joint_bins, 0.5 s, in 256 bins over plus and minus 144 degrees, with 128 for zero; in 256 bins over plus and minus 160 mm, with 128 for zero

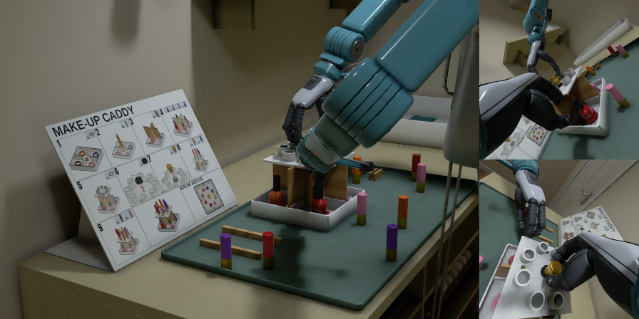R joints 90 18 -123 89 72 -21 22, 458 1 174, 1 0 -100, 45 90 0, 37, tips 15 21 124, 24 73 126, 6 72 125. L joints 29 53 -73 104 2 1 42, 388 110 127, 29 -41 -86, -49 71 -50, 32, tips 15 -23 124, 23 -70 125, 6 -70 125. Torso joints 469. Base. Camera -208 1301 562, 52 -80 -28, -84 -54 -2

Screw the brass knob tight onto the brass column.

128 128 128 128 128 128 128 72 128 132 128 127 123 129 128 124 128 128 128 128 128 128 128 128 86 128 128 128 128 128 128 128 128 128 128 128 128 128
